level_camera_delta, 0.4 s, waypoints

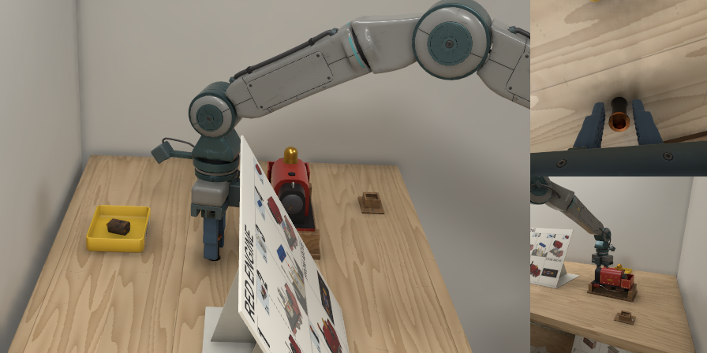R -48 657 1216, 0 100 0, 19 0 98, 31. Camera 1499, 2 40 91, 100 -5 0

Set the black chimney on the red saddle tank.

R500499500500500500479
